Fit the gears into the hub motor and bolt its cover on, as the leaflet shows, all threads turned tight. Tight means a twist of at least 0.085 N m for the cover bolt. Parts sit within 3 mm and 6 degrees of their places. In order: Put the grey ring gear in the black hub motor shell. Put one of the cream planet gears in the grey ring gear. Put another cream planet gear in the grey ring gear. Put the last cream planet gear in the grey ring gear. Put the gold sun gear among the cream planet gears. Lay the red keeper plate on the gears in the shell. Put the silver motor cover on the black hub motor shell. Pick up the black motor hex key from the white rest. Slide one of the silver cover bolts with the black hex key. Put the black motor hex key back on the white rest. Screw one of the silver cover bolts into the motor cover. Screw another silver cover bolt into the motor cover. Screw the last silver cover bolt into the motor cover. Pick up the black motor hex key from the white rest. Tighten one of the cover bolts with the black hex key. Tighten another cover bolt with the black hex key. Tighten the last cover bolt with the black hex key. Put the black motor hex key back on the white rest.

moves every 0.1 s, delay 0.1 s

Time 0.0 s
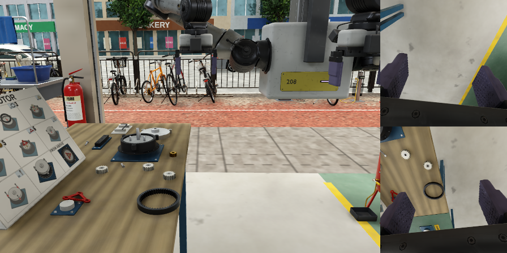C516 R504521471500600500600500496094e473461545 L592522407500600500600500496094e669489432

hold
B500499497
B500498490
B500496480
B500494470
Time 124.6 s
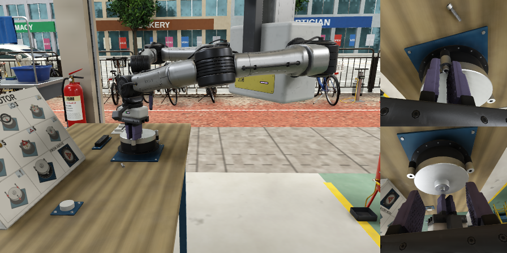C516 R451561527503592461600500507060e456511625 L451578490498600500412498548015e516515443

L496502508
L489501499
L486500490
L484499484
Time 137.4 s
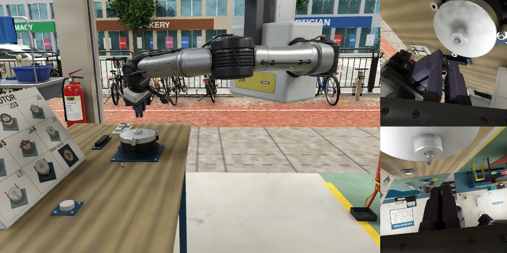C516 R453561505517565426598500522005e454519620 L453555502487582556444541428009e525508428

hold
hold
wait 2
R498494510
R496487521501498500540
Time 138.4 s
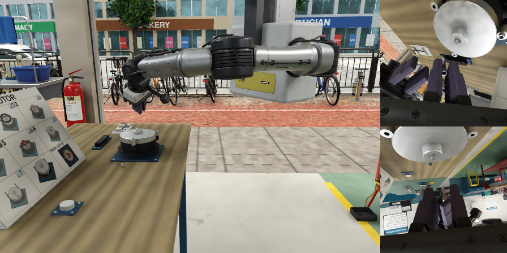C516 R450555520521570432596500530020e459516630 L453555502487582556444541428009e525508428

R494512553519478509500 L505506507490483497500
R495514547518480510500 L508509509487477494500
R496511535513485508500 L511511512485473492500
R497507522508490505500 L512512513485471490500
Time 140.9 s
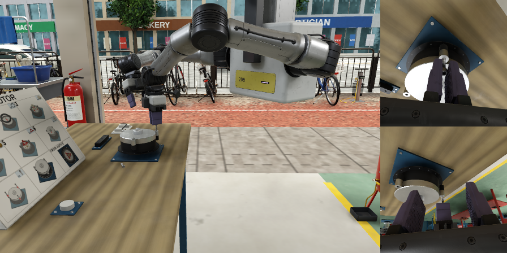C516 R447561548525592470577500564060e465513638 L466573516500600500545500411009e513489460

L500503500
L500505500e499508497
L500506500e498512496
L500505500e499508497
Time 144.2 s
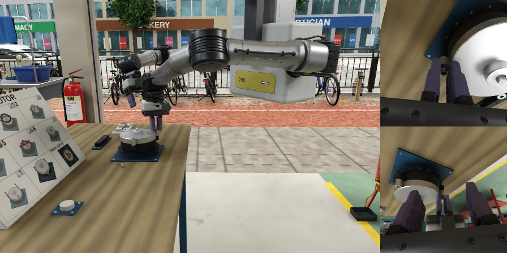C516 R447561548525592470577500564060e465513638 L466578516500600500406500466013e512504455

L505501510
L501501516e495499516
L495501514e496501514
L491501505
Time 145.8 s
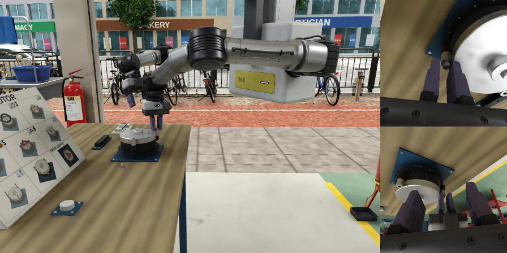C516 R447561548525592470577500564060e465513638 L466578519499600499406499466014e512503457

L494501491
L499500483
L501500477
L502499477
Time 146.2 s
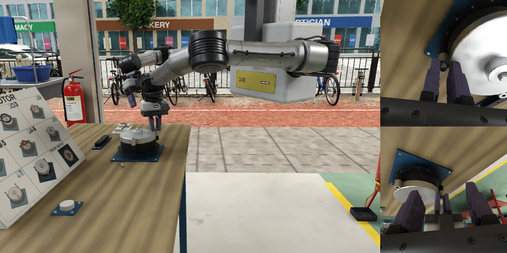C516 R448561549525592470577500564060e465513638 L466579516501600501406501467014e512505456

L506499486e504493489
L510499498
L507499510
L502500518
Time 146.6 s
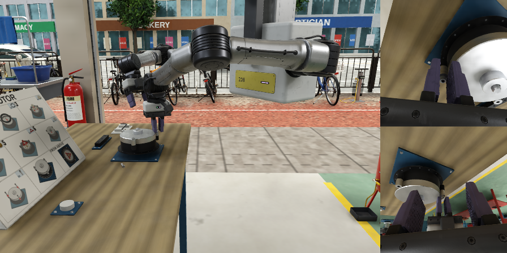C516 R447561548525592470577500564060e465513638 L468579512499600500406499466014e514503451

L500501524
L498501524
L495501515
L491501504
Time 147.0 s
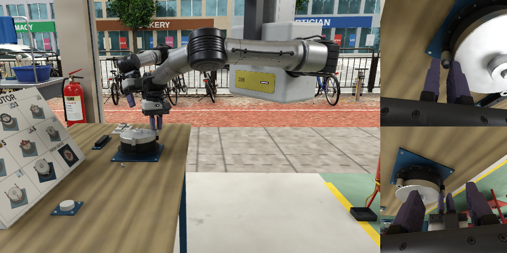C516 R447561548525592470577500564060e465513638 L466578519499600499406499466014e512504457

L492501499
hold
hold
hold
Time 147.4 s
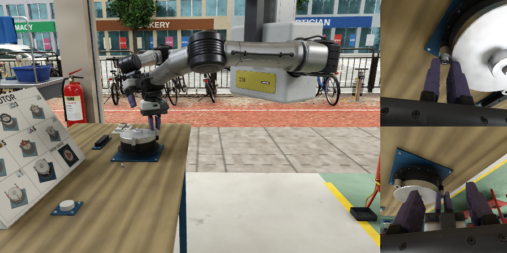C516 R448561548525592470577500564060e465513638 L464579520501600500406501466014e511505459

hold
L498500490
L500500482e504496486
L501500476e505493484
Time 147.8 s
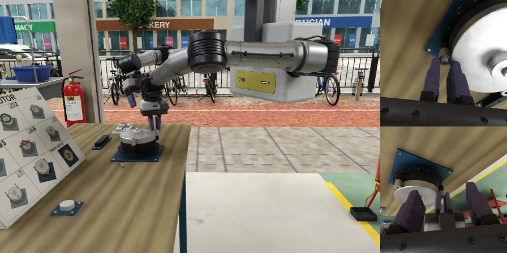C516 R447561548525592470577500564060e465513638 L465579519501600501406501466014e511505458

L502499477
L506499486
L510499497
L507499509
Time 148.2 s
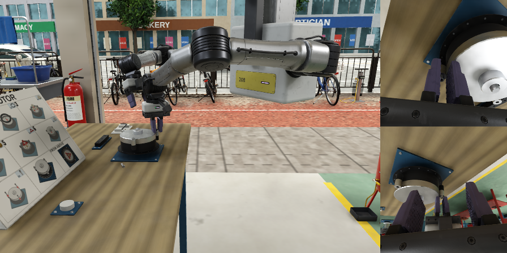C516 R447561548525592470577500564060e465513638 L468579512500600501406500466013e513503451

L502500518
L500501524
L499502523
L495502514
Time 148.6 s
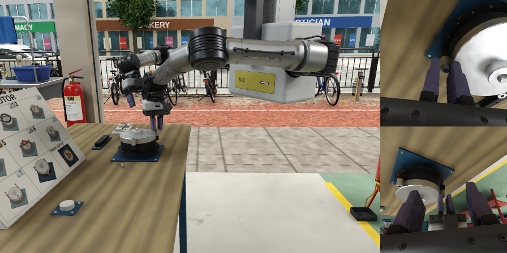C516 R447561548525592470577500564060e464513638 L466578517499600499406499466014e512503455

L491501504
L494500492
L499500483e503496489
L501500477
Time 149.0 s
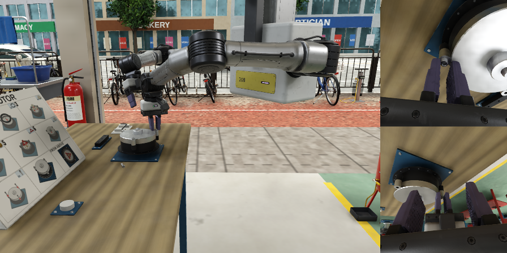C516 R448561549525592470577500564060e465513638 L465579518501600501406501467014e511505458

L502499478
L506499486
L510499496
L507499509
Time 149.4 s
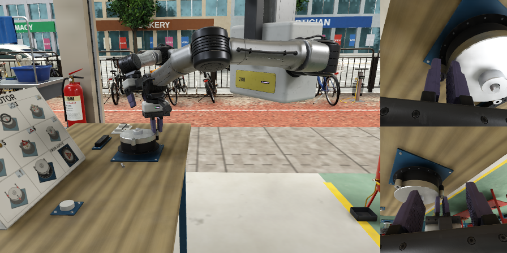C516 R447561548525592470577500564060e465513638 L468579512500600500406500466013e513503451

L502500518
L500501524
L498501524
L494501516
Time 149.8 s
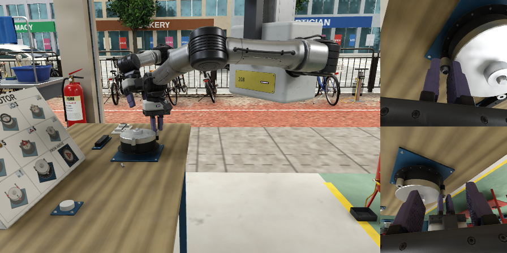C516 R447561547525592470577500564060e464513638 L467578517499600499406499466014e512503455

L491501504
L494501491e501499497
L499500482
L501500477
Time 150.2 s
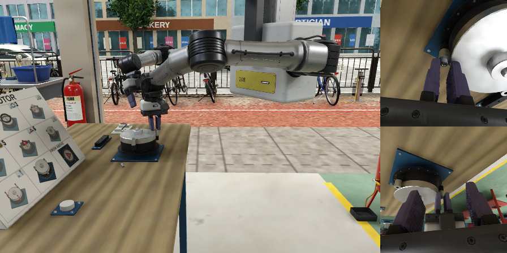C516 R448561549525592470577500564060e465513638 L465579519500600500406501467014e511505458

L501499478
L503499486
L503499496
L502499501
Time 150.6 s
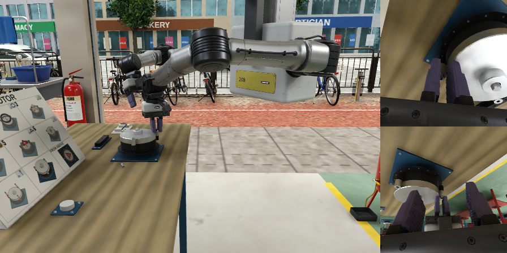C516 R447561548525592470577500564060e465513638 L467579513500600501406500467013e513504452

hold
hold
hold
L498489498500494500500
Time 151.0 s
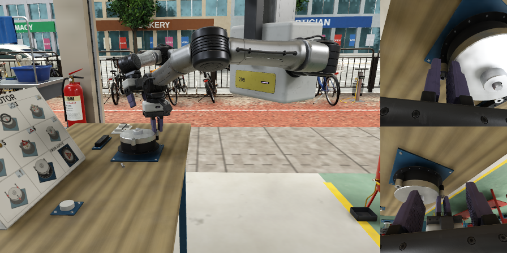C516 R447561548525592470577500564060e465513638 L467579513500600500406500466013e513503452

L496479496500487500528
L492479493500477500500
L490486490500469500500e502488499
L489492489500464500500e501490501
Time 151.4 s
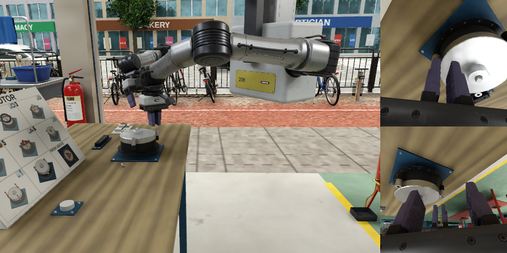C516 R447561548525592470577500564060e465513638 L465571511500600500418500443013e514500451

L488496489500464500500e500494502
L488498489500464500500
L488500489500463500500
L488501489500463500500
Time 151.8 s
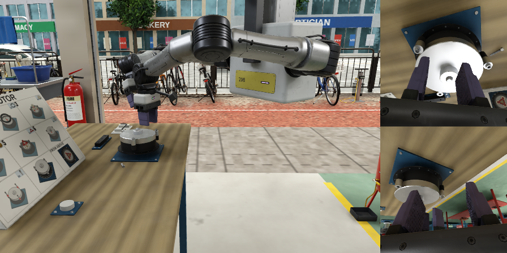C516 R447561548525592470577500564060e465513638 L460570506500600500459500409041e514496451

L489500489500464500500e499497503
L489500489500464500500e499496504
L488500489500463500500e499498504
L488500489500463500500e499500503
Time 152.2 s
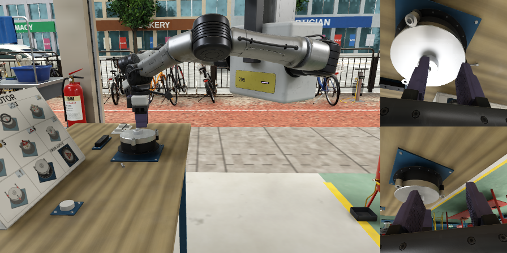C516 R447561548525592470577500564060e465513638 L456570502500600500506500400041e514496452

L488499488500464500500e499499503
L488500488500464500500e499498504
L488500489500463500500
L488500489499463500500
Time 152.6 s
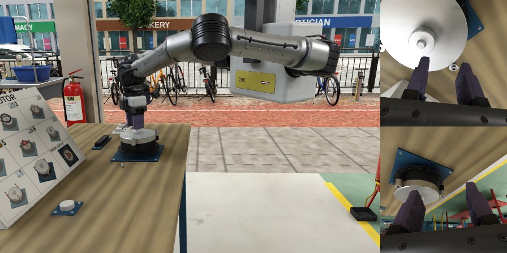C516 R447561548525592470577500564060e465513638 L450570496500600500564500423041e514496454

L488500489499464500500
L489500489500464501500
L489500489500463501500e499508499
L488500489500463500500e499508502
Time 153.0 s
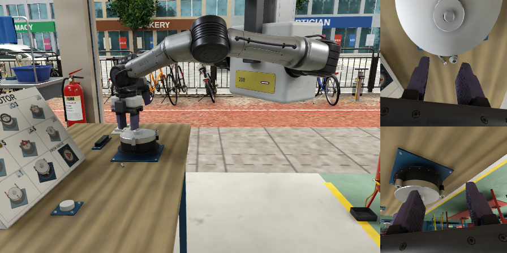C516 R447561548525592470577500564060e465513638 L445570491500600500595500468041e513497455

L488501489500464500500
L488501489500464500500
L489503490500466500500e498512503
L492509492500474500500e498515502
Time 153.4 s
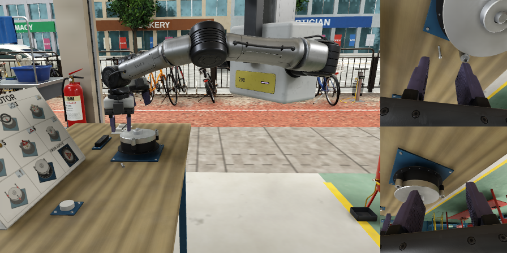C516 R447561548525592470577500564060e465513638 L439570486500600500597500522041e512500457

L495513495500482500500
L497509498499491501500
L499503499
L500500499500500500500
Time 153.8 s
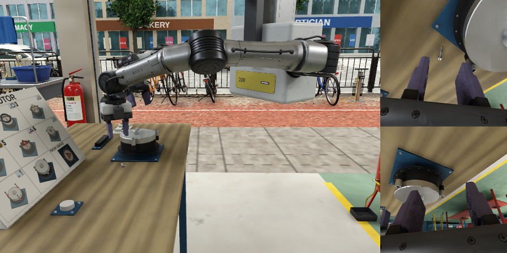C516 R447561548525592470577500564060e465513638 L437574485500600500590500544041e511505458

hold
L500500500
L500501500501500501484
L501503497506500503500
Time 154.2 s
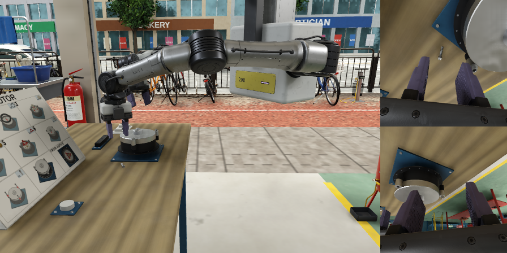C516 R447561548525592470577500564060e465513638 L437574485500600500590500544041e511505458

L502508494512501505500
L504520492518501508500
L505531493521501510500
L503538496517501508500
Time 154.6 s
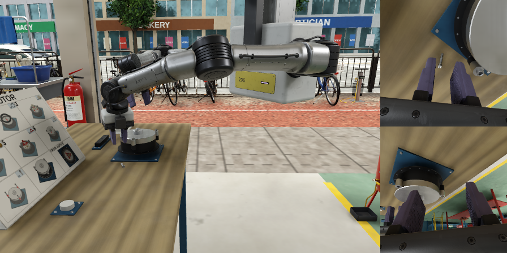C516 R447561548525592470577500564060e465513638 L438580482491597520590500543025e515509447

L501540499510500505500e507533490
L499533502505500502500e502523502
L499523502502500501476
L500512500
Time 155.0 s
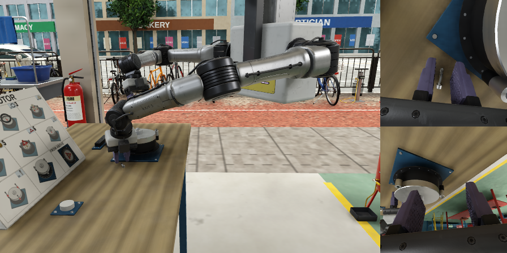C516 R447561548525592470577500564060e465513638 L439595482485593534591500542025e518522441

hold
hold
hold
hold
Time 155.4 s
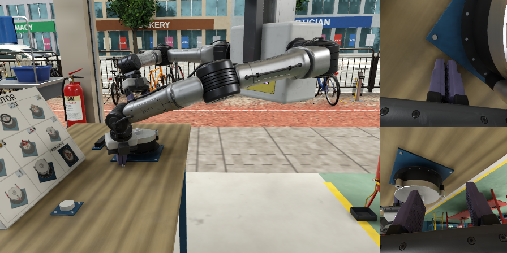C516 R447561548525592470577500564060e465513638 L439596482485593534591499542000e518524441

hold
hold
hold
hold
L501500500500500500500
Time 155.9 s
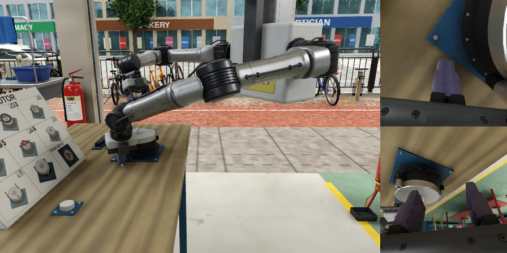C516 R447561548525592470577500564060e465513638 L439596482484593534590500543000e518523441

hold
hold
hold
L500500500
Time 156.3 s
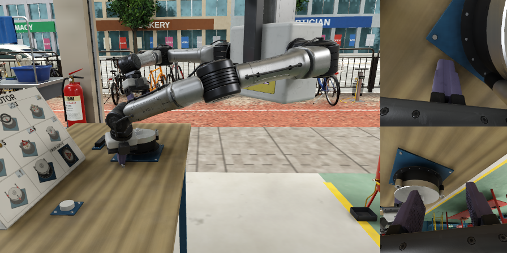C516 R447561548525592470577500564060e465513638 L439596482484593534590500543000e518523441

hold
hold
hold
L500500500500500500524
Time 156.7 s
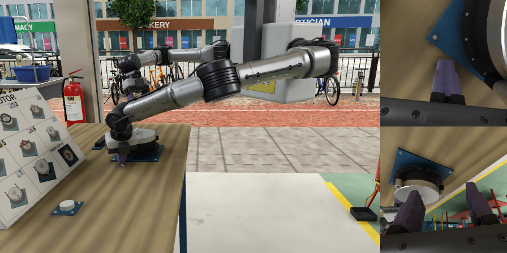C516 R447561548525592470577500564060e465513638 L439596482484593534590500543000e518523441

hold
hold
hold
hold
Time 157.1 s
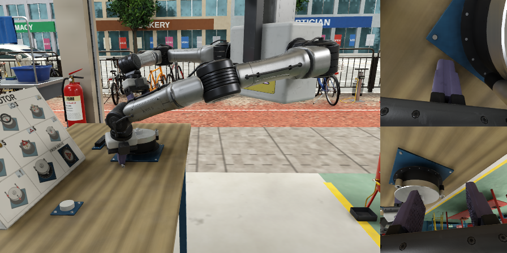C516 R447561548525592470577500564060e465513638 L439596482484593534590500543001e518523441

hold
hold
hold
L500498499
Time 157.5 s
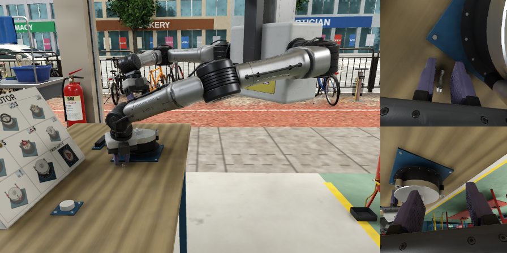C516 R447561548525592470577500564060e465513638 L439596482484593534590500543024e518523441

L501489497497500499500
L502477496493500497500
L499464502484500492500
L497457509477500489500
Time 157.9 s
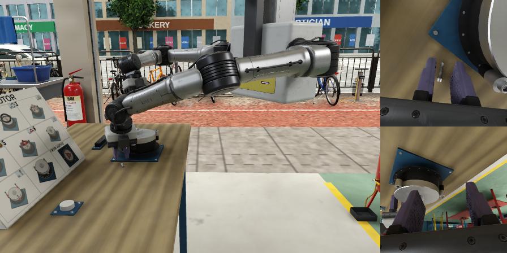C516 R447561548525592470577500564060e465513638 L439589480488596526590500543024e518519441

L496464511479500491500
L497476507486500494500
L500489502493500496500
hold
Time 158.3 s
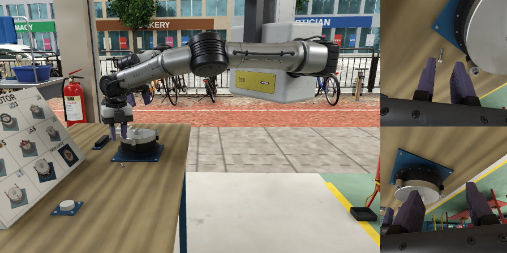C516 R447561548525592470577500564060e465513638 L438576484498600502590501543024e512507455

hold
hold
hold
L501510498505500503500e502503490
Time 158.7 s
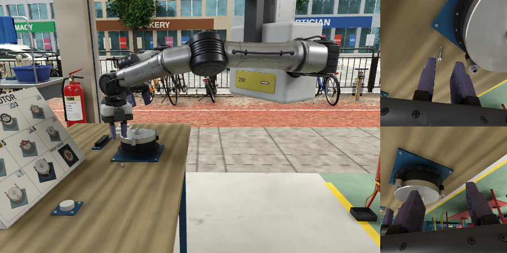C516 R447561548525592470577500564060e465513638 L438575484500600500590500543024e512506457

L502521495512500505500e507510477
L504533491518500508500
L504538491521500510500
L503535494517501508500
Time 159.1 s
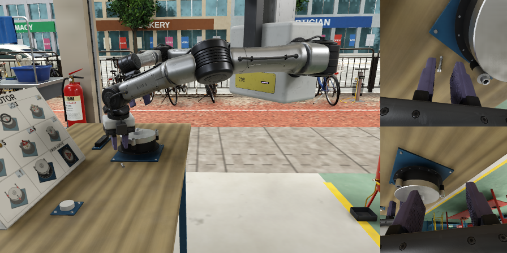C516 R447561548525592470577500564060e465513638 L439586482491598519591500542024e514511448

L500526498511500505500
L498519502506500503500
L498514503502500501476
L499508503
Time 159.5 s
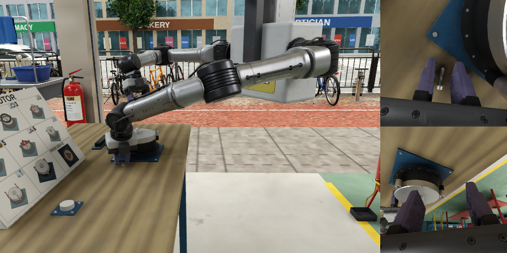C516 R447561548525592470577500564060e465513638 L439597481485593533591500542024e518524441

L500502501500500500500
L500502501
hold
hold
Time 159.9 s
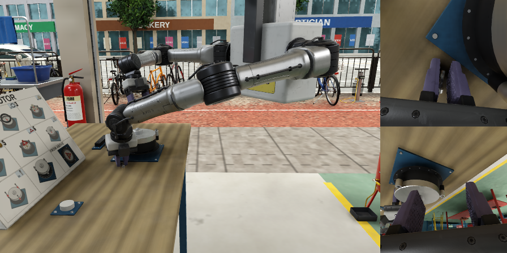C516 R447561548525592470577500564060e465513638 L439597481485593533591500542009e518525441

hold
hold
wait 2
L502489499500503500500
L504476499498507499500e500482495
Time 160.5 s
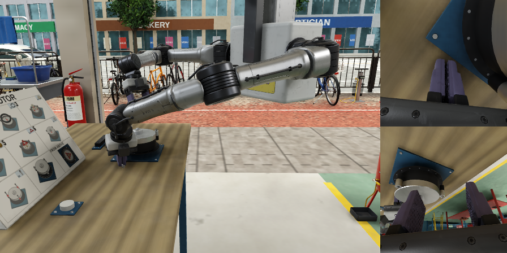C516 R447561548525592470577500564060e465513638 L439597481485593533591500541003e518525441

L506464499495518499500e497473499
L507460502492528498500
L507465505491534498500
L508474507490535499500
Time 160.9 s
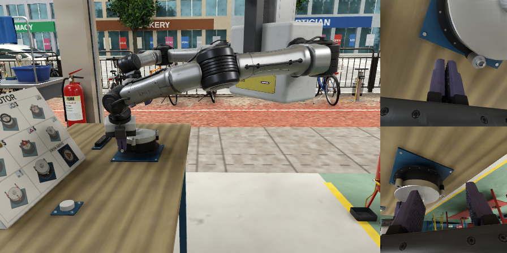C516 R447561548525592470577500564060e465513638 L442582482496596528599501511003e517515441

L507479507490535501500
L506482507490536502500e495481514
L505484507491536503500
R499499499500500500464 L504485508491535505500
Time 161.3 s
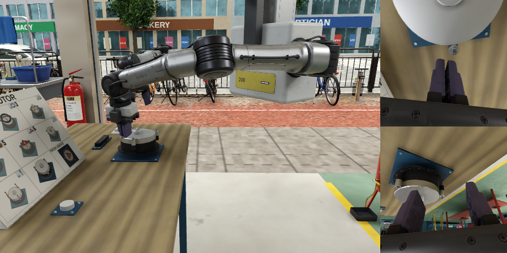C516 R447561548525592470577500564060e465513638 L445573485505599513591500458003e515508447

R497497492498497499500 L504487509492535506500
R494494482496494497500 L504488509493535507500
R489490468494489494500 L502489509494536508500e501485500
R484486457492485492500 L502489509495536508500e503486497
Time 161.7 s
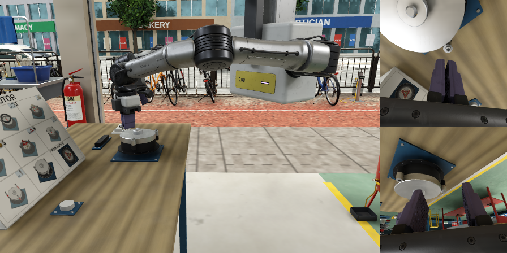C516 R445559543530590468572500569046e462514635 L446567489499600500557500418003e515502448

R482483451492483490500 L502490510496535509500e504489494
R481482448492482489500 L502490511498535510500e505492490
R481482448492482488500 L502491510500534509500e506494488
R482483449493482488500 L502491510500532509500e506496488
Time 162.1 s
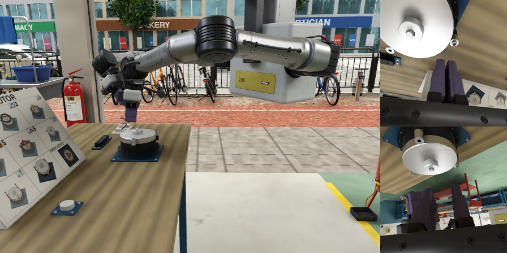C516 R437552521552579469552500586024e451515613 L447563493484599499507500400003e516497446

R489489453494484489500 L502493509501524507500e505498490
R497496460496487491500 L502496507501516504500
R505506475498492494500 L501498504501510503500
R511511487 L500499502501506502500
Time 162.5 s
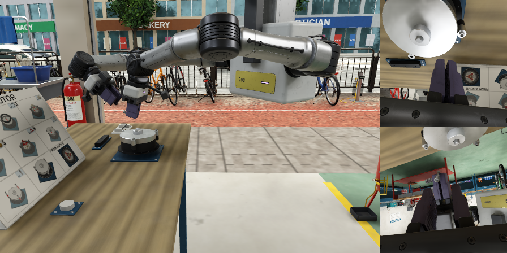C516 R434548502570567477531500595024e445517584 L448560497476597506474500403003e518496442

R509508496500499500500 L500499502
R503503499 L500500501500501500500
L500500500
hold
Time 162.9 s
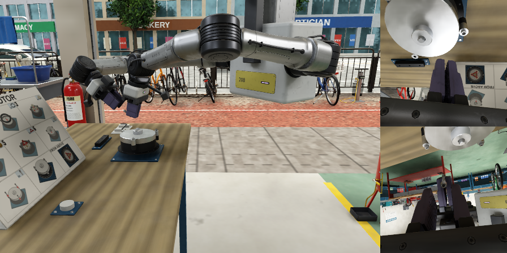C516 R437551500571567478529500596024e445519581 L448560497475596508470500405003e519496441

R501501500500501500497
R506506499
R511512497500500500500
R512513497
